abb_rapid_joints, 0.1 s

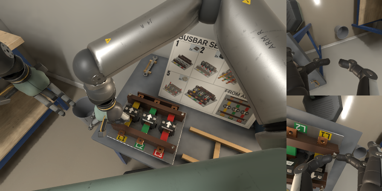R joints 105 -1 -106 112 -69 8 122, 361 69 69, 0 1 -100, 17 99 1, 7, tips 0 -14 129, 23 88 140, 0 11 131, -23 88 140. L joints 122 59 -111 133 -80 -3 22, 477 279 174, 33 4 -94, 72 63 28, 19, tips 0 20 129, 23 -103 129, 0 -18 130, -23 -103 129. Torso joints 727. Base. Head -9 56. Camera 124 -9 592, 55 -9 -83, -16 -99 0
T_ROB_R: MoveAbsJ [105.1,-1.1,-106.2,111.9,-68.7,8.0,121.9], vmax, fine, tool0;
T_ROB_R: g_MoveTo 7.3;
T_ROB_R: Set_thumb [0.0,-13.6,128.6];
T_ROB_R: Set_index [23.0,88.5,139.7];
T_ROB_R: Set_middle [0.0,11.3,130.7];
T_ROB_R: Set_ring [-23.0,88.5,139.7];
T_ROB_L: MoveAbsJ [121.7,59.0,-111.2,132.6,-80.2,-3.2,21.6], vmax, fine, tool0;
T_ROB_L: g_MoveTo 19.5;
T_ROB_L: Set_thumb [0.0,19.6,128.6];
T_ROB_L: Set_index [23.0,-102.6,129.0];
T_ROB_L: Set_middle [0.0,-17.5,130.4];
T_ROB_L: Set_ring [-23.0,-102.6,128.9];
Set_torso [727.4];
Set_base [0.0,0.0,0.0];
Set_head [-8.9,55.9];

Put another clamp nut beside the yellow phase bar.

T_ROB_R: MoveAbsJ [105.1,-1.0,-106.2,111.9,-68.7,7.9,121.6], vmax, fine, tool0;
T_ROB_R: g_MoveTo 0.0;
T_ROB_R: Set_thumb [0.0,-11.6,127.6];
T_ROB_R: Set_index [23.0,88.9,140.0];
T_ROB_R: Set_middle [0.0,7.4,128.7];
T_ROB_R: Set_ring [-23.0,88.9,140.0];
T_ROB_L: MoveAbsJ [121.7,59.0,-111.2,132.5,-80.2,-3.2,21.5], vmax, fine, tool0;
T_ROB_L: g_MoveTo 19.6;
T_ROB_L: Set_thumb [0.0,19.4,128.6];
T_ROB_L: Set_index [23.0,-102.4,129.3];
T_ROB_L: Set_middle [0.0,-17.2,130.4];
T_ROB_L: Set_ring [-23.0,-102.4,129.3];
Set_base [0.0,0.1,0.0];
Set_head [-8.8,55.9];
